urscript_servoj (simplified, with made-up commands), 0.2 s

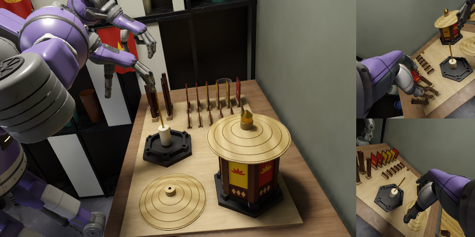R joints 118 18 -79 124 -116 100 -90, 404 55 285, 0 0 -100, 98 18 0, 96, tips 15 -12 123, 21 106 124, 4 106 125, -13 107 122. L joints 72 87 -28 132 82 -77 36, 404 296 300, -1 -1 -100, -99 16 0, 63, tips 15 -8 124, 24 -85 126, 6 -86 126, -10 -40 66. Torso joints 457. Base. Camera 581 -552 564, -8 84 -54, 99 0 -15
right: servoj([2.0611, 0.3164, -1.3850, 2.1562, -2.0319, 1.7383, -1.5625])
right: rq_move(0)
right: set_thumb([0.015, -0.012, 0.123])
right: set_index([0.021, 0.106, 0.124])
right: set_middle([0.004, 0.106, 0.125])
right: set_ring([-0.013, 0.107, 0.122])
left: servoj([1.2651, 1.5110, -0.4853, 2.3017, 1.4339, -1.3521, 0.6252])
left: rq_move(89)
left: set_thumb([0.015, -0.008, 0.124])
left: set_index([0.024, -0.085, 0.126])
left: set_middle([0.006, -0.086, 0.126])
left: set_ring([-0.010, -0.040, 0.066])
set_torso([0.457])
set_base([0.000, 0.000, 0.0000])

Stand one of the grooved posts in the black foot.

right: servoj([2.0585, 0.3255, -1.3848, 2.1564, -2.0330, 1.7328, -1.5692])
left: servoj([1.2720, 1.4873, -0.4845, 2.3016, 1.4193, -1.3756, 0.6315])
left: rq_move(87)
left: set_index([0.024, -0.086, 0.126])
set_base([-0.009, 0.011, -0.0002])
